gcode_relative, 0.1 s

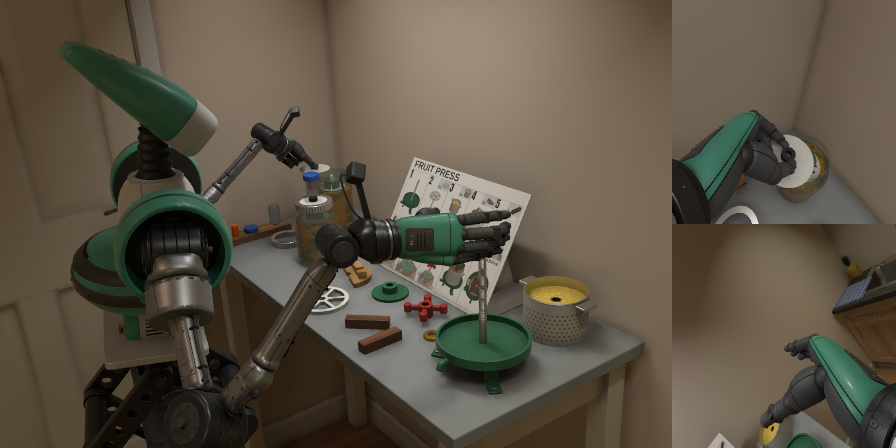R 468 -426 411, 80 58 -15, 59 -81 7, 96, tips 15 -12 123, 21 106 124, 4 106 125, -13 107 122, -28 104 102. L 498 642 207, 68 -3 -73, -5 -100 0, 10, tips 16 -29 124, 16 -62 126, 7 -45 65, -10 -42 58, -22 -41 52. Base. Camera 1 -1362 820, 25 90 -36, 95 -30 -8

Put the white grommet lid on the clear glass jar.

T2 G91 G1 X4.8 Y0.2 Z-1.0 A-0.1 B-0.2 C0.0 S0.0
